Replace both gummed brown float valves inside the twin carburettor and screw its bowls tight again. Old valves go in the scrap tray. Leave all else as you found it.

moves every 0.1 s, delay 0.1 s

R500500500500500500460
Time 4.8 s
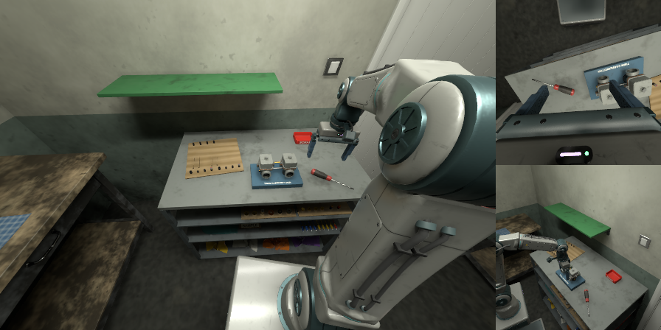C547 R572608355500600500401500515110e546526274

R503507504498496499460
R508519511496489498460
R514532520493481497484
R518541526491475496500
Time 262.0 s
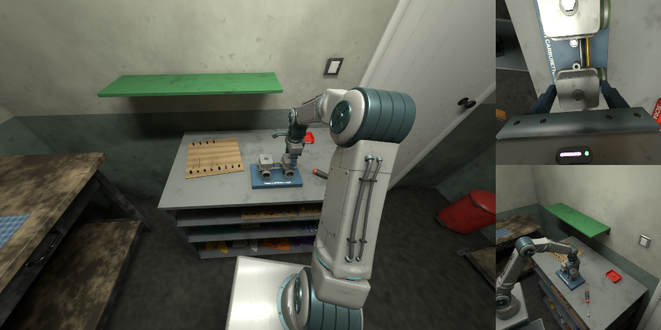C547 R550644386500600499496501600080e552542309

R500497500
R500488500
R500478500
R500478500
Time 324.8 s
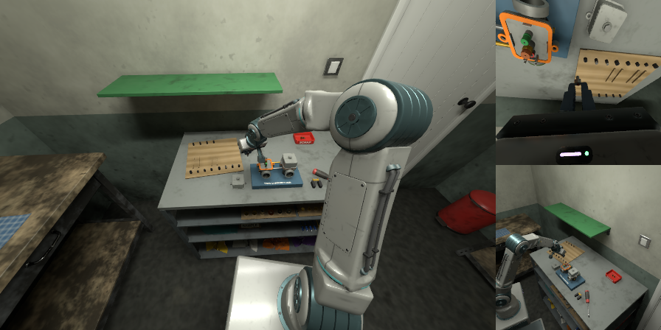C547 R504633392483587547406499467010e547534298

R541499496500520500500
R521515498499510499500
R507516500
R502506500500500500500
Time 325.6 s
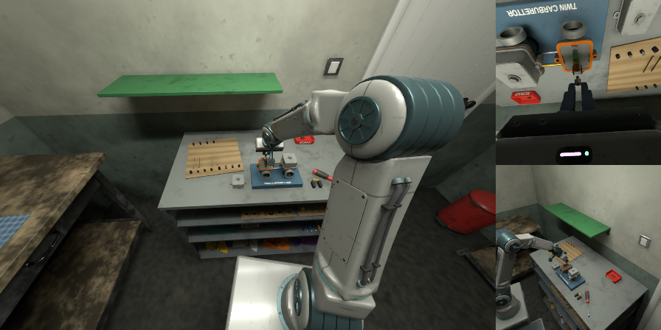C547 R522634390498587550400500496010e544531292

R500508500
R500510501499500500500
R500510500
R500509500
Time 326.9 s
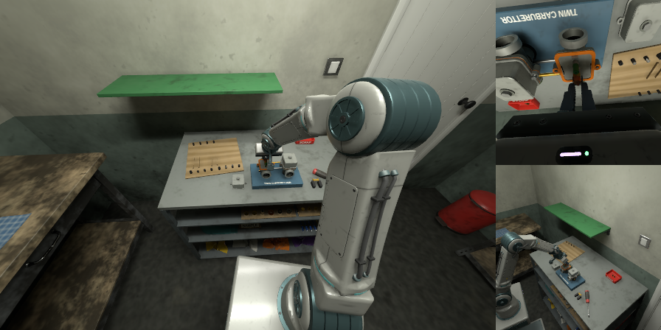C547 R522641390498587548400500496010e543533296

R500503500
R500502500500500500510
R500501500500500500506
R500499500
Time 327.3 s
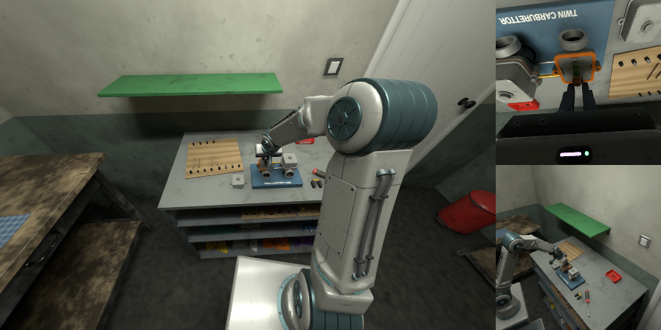C547 R522642390498587548400499496017e543534297

R500488500
R500478500
R501478500
R502483499
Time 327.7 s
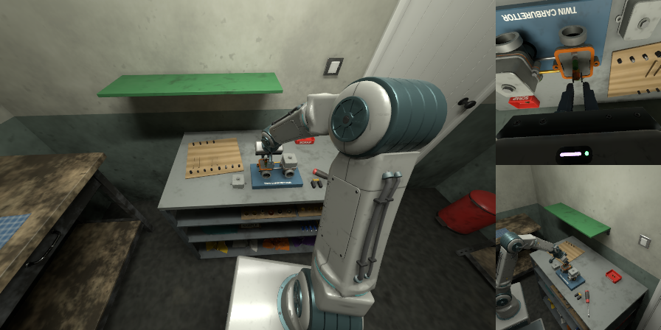C547 R522637390498587548400499496016e544532294

R507483498498500500500
R517481496496500499540
R535490491492500499540e520498492
R551502486489500500540
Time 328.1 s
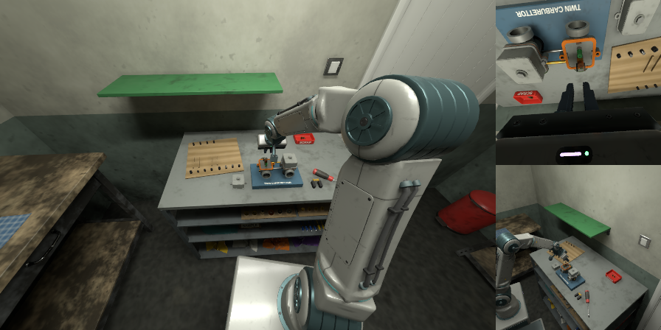C547 R526629389498589546400500496018e547531290

R560509484487500500500
R560509483486500499500
R559509483486500499500
R560508484486500499500
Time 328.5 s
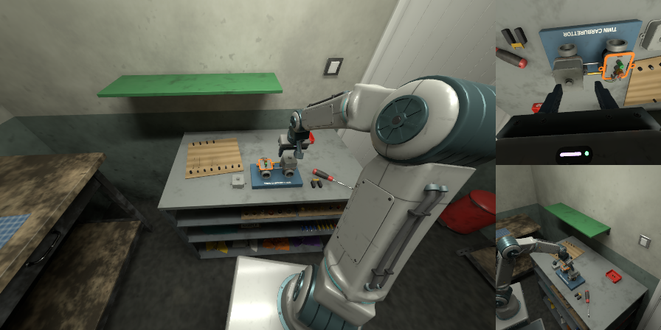C547 R549631382499596529400500496058e557531289

R560509483486500499500
R558511483486500499500
R553523485488501499500
R544536488490501499500e528519519
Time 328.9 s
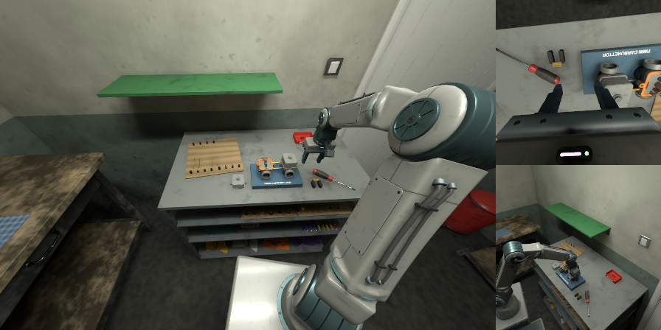C547 R577636374499600507400500496058e570537294

R527549493494500499500
R512554497
R502548499
R500535500500500500500
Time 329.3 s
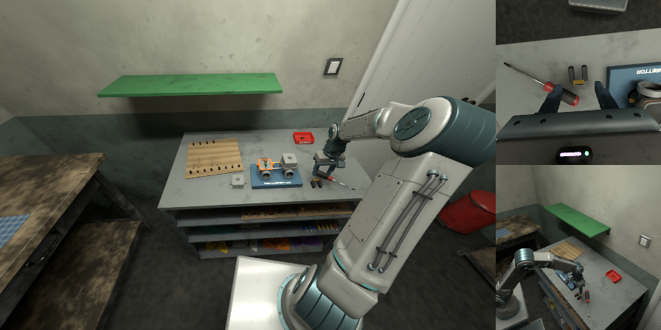C547 R586655371500600500400500496058e577544301

R500519500
hold
hold
hold
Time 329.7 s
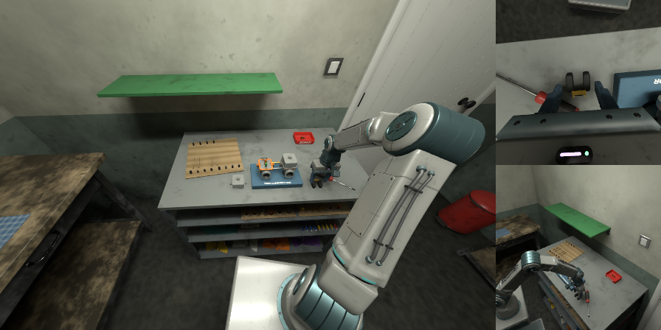C547 R587664371500600499400500496058e579548305

R500504500
R500509500500501500500
R500514500
R500515500
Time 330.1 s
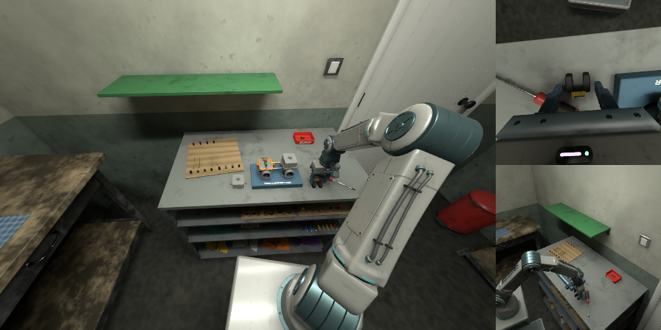C547 R587667371500600500400500497058e580549307

R500510500
hold
hold
R500500500500500500497
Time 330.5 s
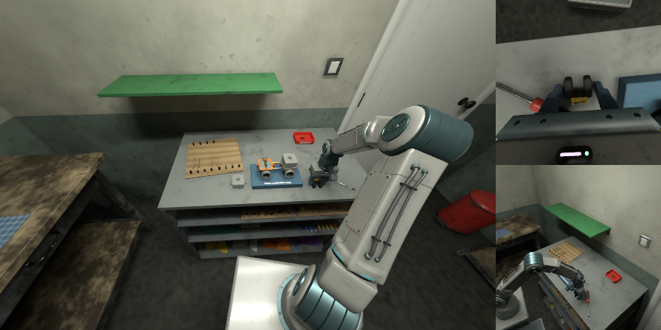C547 R587670371500600500400500497058e580550308

hold
R500500500500500500497
hold
R500500500500500500497
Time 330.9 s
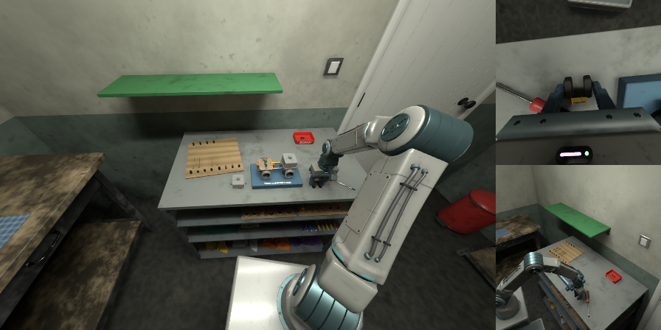C547 R587670371500600500400500497052e580550308

hold
R500500500500500500497
hold
R500500500500500500497
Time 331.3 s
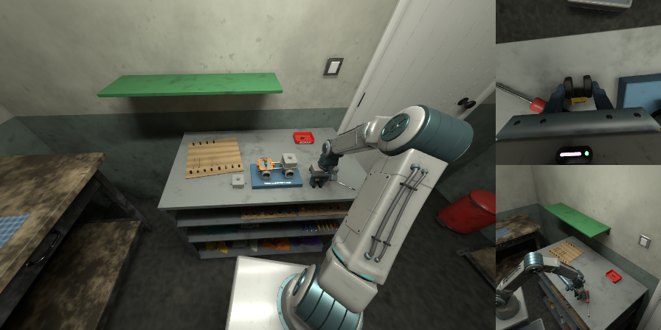C547 R587670371500600500400500497046e580550308

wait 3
R500495500
R500489500
R500479500
R500469500
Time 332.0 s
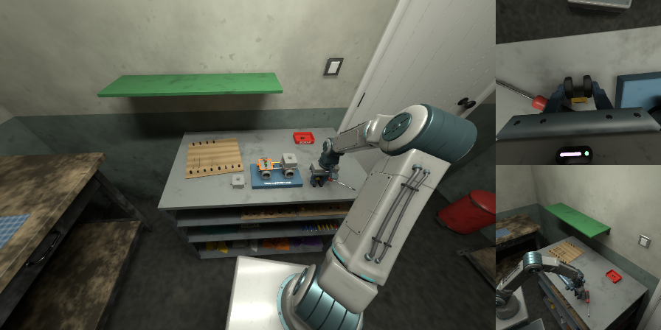C547 R587667371500600499400500497046e580549307

R500456500
R499447500
R494443501
R487445502
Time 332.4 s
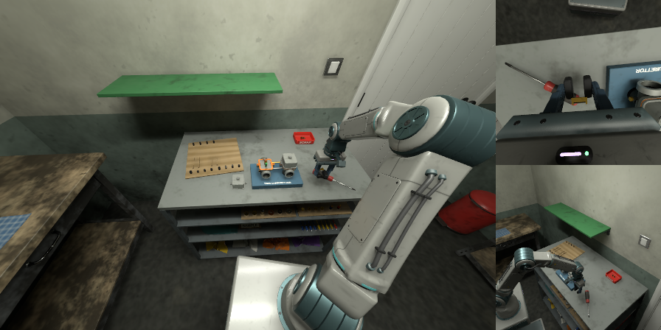C547 R586648372500600500400500497046e575542300

R471456505e484488488
R456471508
R446485511
R442494511
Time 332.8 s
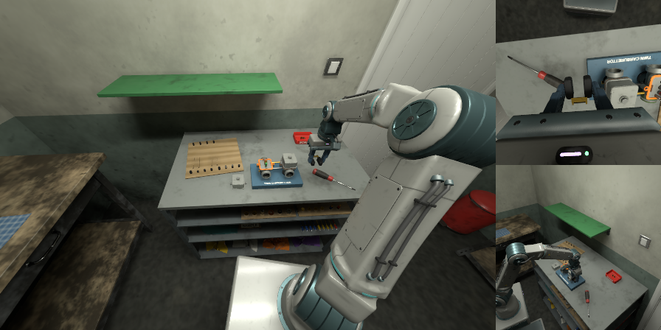C547 R569631375500600500400500497046e566536295

R441498510500499500500
R442499510
R442499511
R442499511
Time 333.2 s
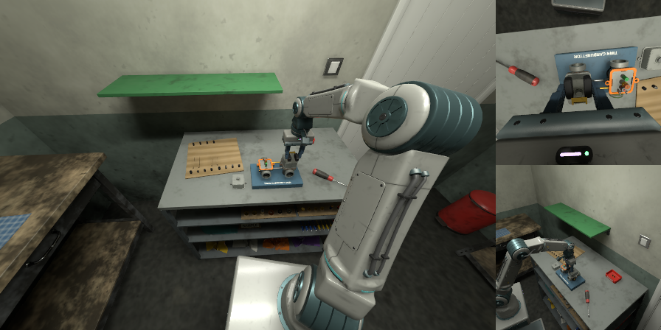C547 R547630379500600500400500496046e560536298

R443502511
R448507510
R466515506
R485520502
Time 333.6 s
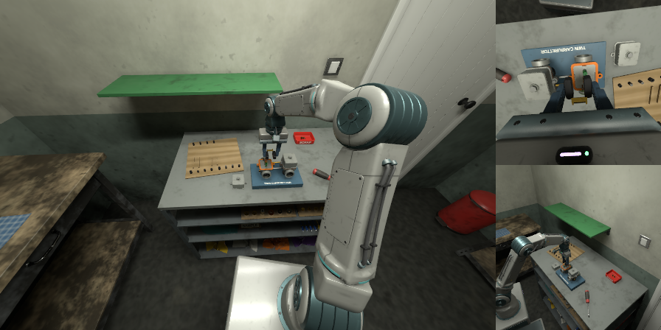C547 R524632384500600500400500496046e552539306

R497514500e503505507
R499505500
hold
R500500500
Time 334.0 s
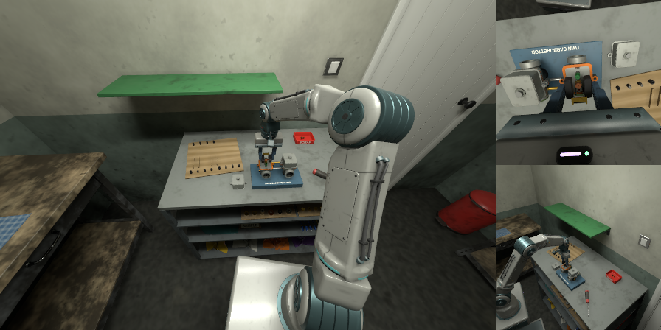C547 R522637384500600500400500496046e551542309

hold
R501505500
R500509500
R500512500
R500513500
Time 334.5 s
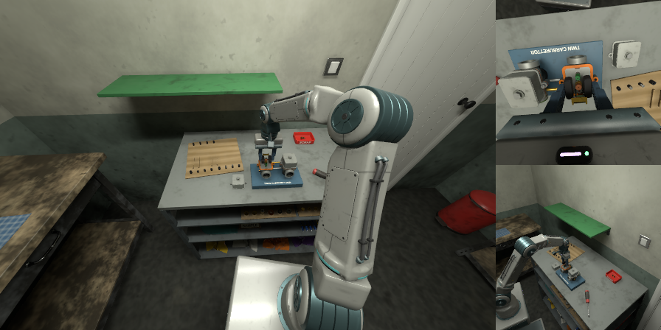C547 R522639384500600500400500496046e552542310

R500511500
R500509500
R501507500
R501506500
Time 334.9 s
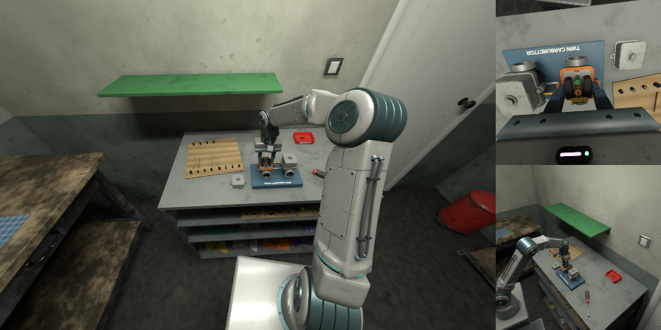C547 R522644384500600500400500496046e552544312

R500504500
hold
hold
hold
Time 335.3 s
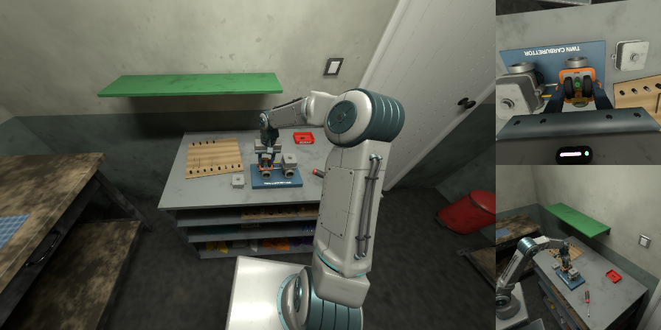C547 R522645384500600500400500496046e552544312

R501500500499500500512
hold
R500500500
hold
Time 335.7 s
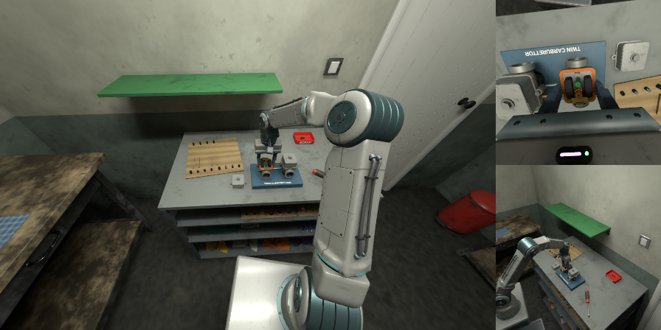C547 R523645384500600499400500496058e552544313

R500493500
R500482500
R500477500
R500481499
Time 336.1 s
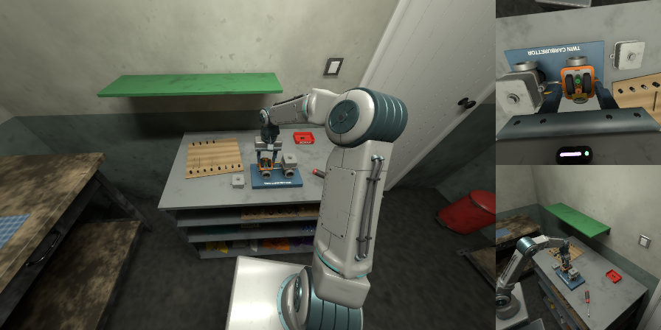C547 R522641384500600499400500496058e551543311

R497486499500504500500
R491488498500512500500
R483495496500522500522
R475506494500533500500
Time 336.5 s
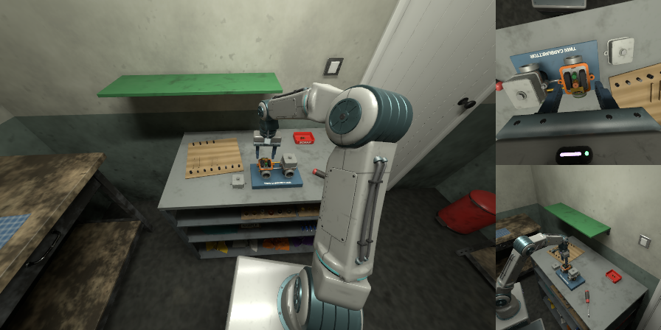C547 R520635383500600499400500508058e550541309

R470513493500539500500
R469514492500541500500
R470514492500542500500
R470515492500542500500
